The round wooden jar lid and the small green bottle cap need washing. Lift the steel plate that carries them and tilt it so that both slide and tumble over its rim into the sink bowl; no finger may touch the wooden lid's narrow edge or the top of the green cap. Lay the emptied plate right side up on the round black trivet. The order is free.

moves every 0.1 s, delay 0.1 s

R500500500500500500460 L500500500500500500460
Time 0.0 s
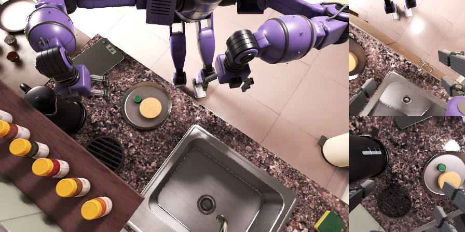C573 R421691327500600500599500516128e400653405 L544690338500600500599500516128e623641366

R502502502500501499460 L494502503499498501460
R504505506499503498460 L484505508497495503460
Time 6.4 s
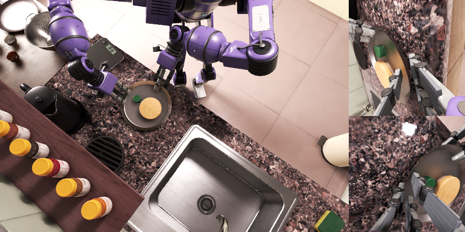C573 R441733346539592496585462464009e393662428 L481735359462574444533567566017e571661350

hold
L500499500
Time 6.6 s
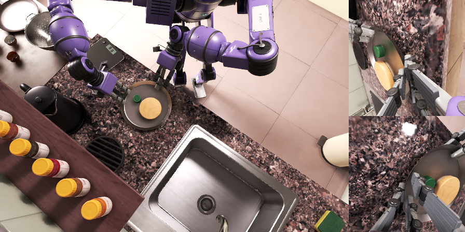C573 R441733346539592496585462464009e393662428 L481735360462574445534567566005e571661350

R501500500501501501500 L500498500
R500496500498501500500 L500495500496500501500
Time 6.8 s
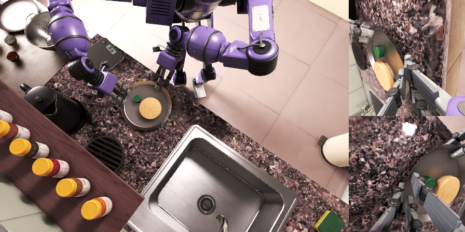C573 R441733346539592496585462464009e393662428 L481735360462575445534566567005e571661350

R500491500495501500500 L500491500492500501500
R500488501493501500500 L499489500491500501500
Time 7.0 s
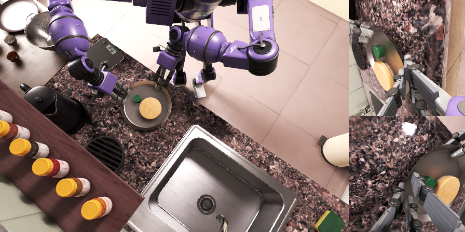C573 R441732346539592495585461464009e393662429 L481735359462574445534567566005e571661350

R500488501493501500500 L499490500492500500500
R501493500
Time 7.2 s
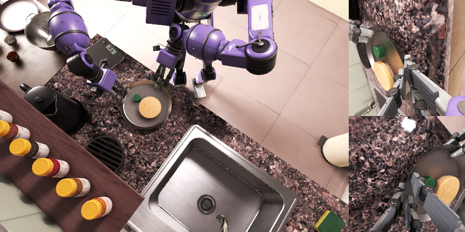C573 R441730346540591489585459466009e393664433 L481733359462571441535570562005e569659350

R501498499499500500500 L500498500497499501500
hold
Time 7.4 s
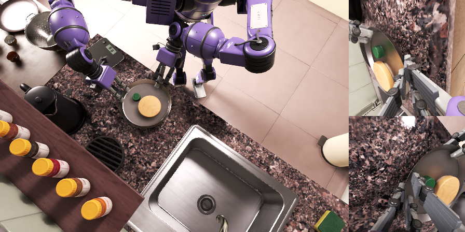C573 R441728346540591486585458468009e393665436 L481732359463570439535572560004e568658351

R500501500
R501500500 L501498499
